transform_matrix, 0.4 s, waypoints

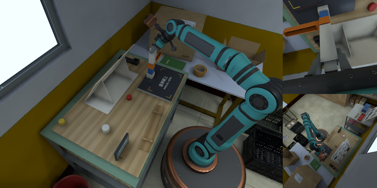R 605 -261 272, 52 -1 -85, 2 100 0, 36. Base. Camera 297 618 959, 25 -58 -78, -90 -43 4
matrix: -0.854 0.021 0.520 0.605 0.019 1.000 -0.009 -0.261 -0.520 0.002 -0.854 0.272; gripper: 0.036
base: 0.000 0.000 0.000

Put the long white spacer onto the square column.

matrix: -0.854 0.022 0.520 0.605 0.019 1.000 -0.010 -0.261 -0.520 0.001 -0.854 0.264; gripper: 0.000
